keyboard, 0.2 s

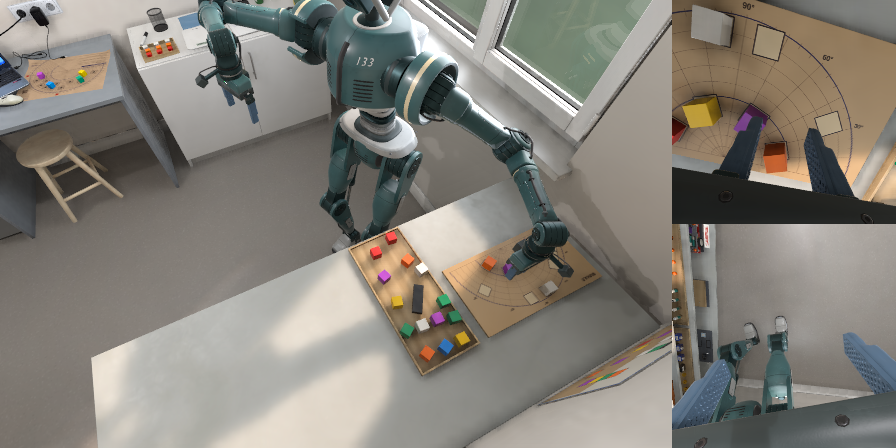R -307 695 880, 0 100 0, -72 0 70, 110. L 499 952 448, 1 100 -1, -89 0 -46, 42. Base. Camera 1050, -3 83 55, 100 3 0

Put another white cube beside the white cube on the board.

L> a45 f3 w8 q1
